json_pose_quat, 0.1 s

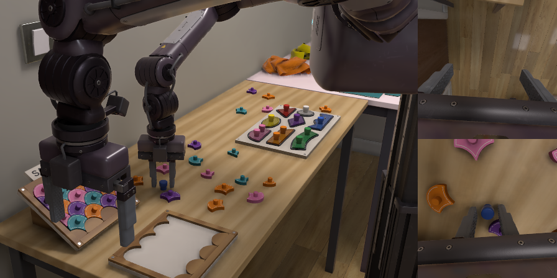R 465 -100 21, 0 0 -100, -100 -6 0, 34. L 463 410 235, 0 0 -100, -93 36 0, 110. Base. Camera 251 950 609, 9 -91 -40, -99 -10 1
{"right": {"position": [0.465, -0.100, 0.021], "rotation": [0.002, 0.727, -0.686, -0.001], "gripper": 0.034}, "left": {"position": [0.463, 0.410, 0.235], "rotation": [0.001, 0.564, -0.826, 0.001], "gripper": 0.110}, "base": [0.000, 0.000, 0.000]}

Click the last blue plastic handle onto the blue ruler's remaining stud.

{"right": {"gripper": 0.000}, "left": {"position": [0.463, 0.410, 0.234]}}
